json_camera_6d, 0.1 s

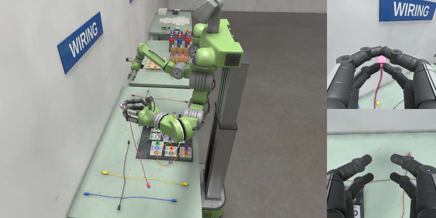R -249 -249 1789, -41 72 57, 8 -59 80, 30, tips 18 -23 147, 18 23 146, -18 23 147, -18 -23 147. L -144 -11 915, -80 -33 50, 60 -48 64, 0, tips 18 5 141, 18 -4 142, -18 -10 147, -18 11 147. Base. Camera 1925, 0 -81 -59
{"right": {"position": [-0.249, -0.249, 1.789], "rotation": [-0.909, -0.375, -0.181, 0.082, -0.588, 0.805], "gripper": 0.030, "thumb": [0.018, -0.023, 0.147], "index": [0.018, 0.023, 0.146], "middle": [-0.018, 0.023, 0.147], "ring": [-0.018, -0.023, 0.147]}, "left": {"position": [-0.144, -0.011, 0.915], "rotation": [-0.028, -0.816, -0.577, 0.601, -0.475, 0.643], "gripper": 0.000, "thumb": [0.018, 0.005, 0.141], "index": [0.018, -0.004, 0.142], "middle": [-0.018, -0.010, 0.147], "ring": [-0.018, 0.011, 0.147]}, "base": [0.000, 0.000, 0.000]}

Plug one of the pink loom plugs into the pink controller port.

{"right": {"position": [-0.249, -0.249, 1.789], "rotation": [-0.909, -0.375, -0.181, 0.082, -0.587, 0.805], "gripper": 0.030, "thumb": [0.018, -0.023, 0.147], "index": [0.018, 0.023, 0.146], "middle": [-0.018, 0.023, 0.147], "ring": [-0.018, -0.023, 0.146]}, "left": {"position": [-0.144, -0.011, 0.915], "rotation": [-0.029, -0.816, -0.577, 0.601, -0.475, 0.643], "gripper": 0.000, "thumb": [0.018, -0.018, 0.124], "index": [0.018, 0.029, 0.114], "middle": [-0.018, 0.037, 0.108], "ring": [-0.018, -0.036, 0.108]}, "base": [0.000, 0.000, 0.000]}
